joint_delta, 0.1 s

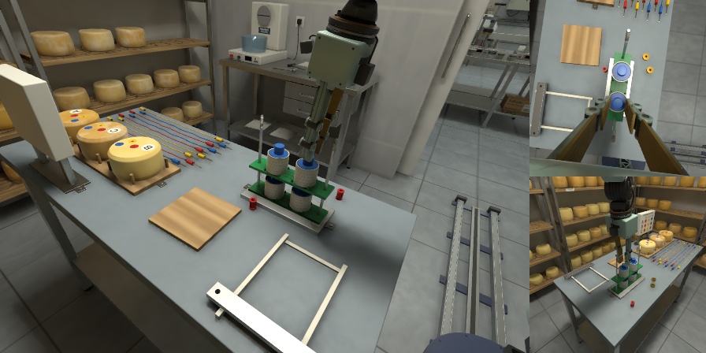R joints -15 31 112 -4 29 18, 743 186 206, 14 1 -99, 0 -100 -1, 36. Torso joints 164. Base. Camera 529 717 496, 45 -70 -56, -82 -57 6

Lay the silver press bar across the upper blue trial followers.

R492485483506539502513 B500500500
